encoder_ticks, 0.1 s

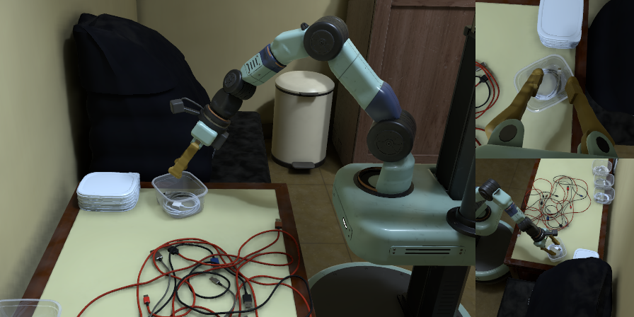R joints 23 33 100 44 21 -49, 472 -117 90, 56 3 -83, -16 -98 -14, 41. Torso joints 305. Camera 386 882 627, -4 -89 -46, -100 3 3
2314,2425,3186,2544,2288,1485,41,305

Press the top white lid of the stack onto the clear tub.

2296,2425,3146,2421,2314,1855,51,305
